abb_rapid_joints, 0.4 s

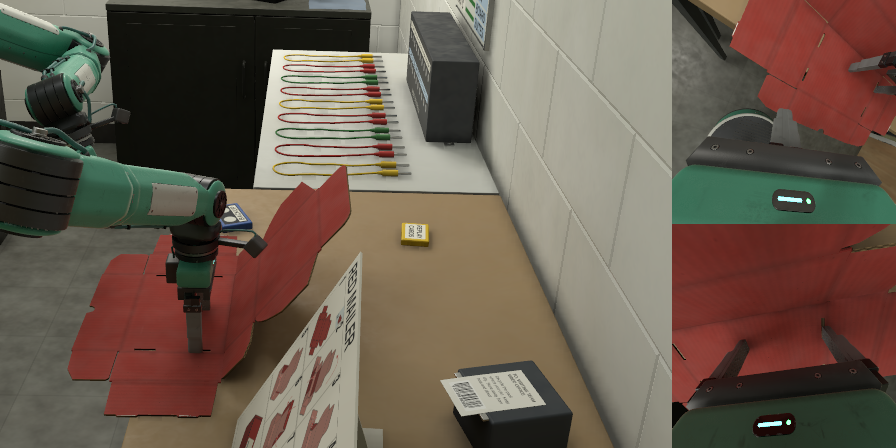R joints 83 21 -112 88 -96 65 -111, 585 -69 15, 1 0 -100, 0 -100 0, 110. L joints 48 48 -77 139 37 -86 104, 409 139 96, 38 -16 -91, 28 -92 27, 0. Torso joints 710. Base. Camera 736 -1267 773, 4 90 -44, 100 -2 4
T_ROB_R: MoveAbsJ [83.3,21.2,-111.9,88.2,-96.5,65.4,-110.5], vmax, fine, tool0;
T_ROB_R: g_MoveTo 109.6;
T_ROB_L: MoveAbsJ [48.4,48.4,-76.5,139.2,36.9,-86.4,103.9], vmax, fine, tool0;
T_ROB_L: g_MoveTo 0.0;
Set_torso [710.2];
Set_base [0.0,0.0,0.0];

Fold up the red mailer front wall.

T_ROB_R: MoveAbsJ [82.5,20.8,-112.4,87.5,-97.2,64.8,-110.4], vmax, fine, tool0;
T_ROB_R: g_MoveTo 110.0;
T_ROB_L: MoveAbsJ [47.9,31.6,-93.6,135.6,17.4,-101.7,100.0], vmax, fine, tool0;
T_ROB_L: g_MoveTo 0.1;
Set_base [0.1,0.1,0.0];
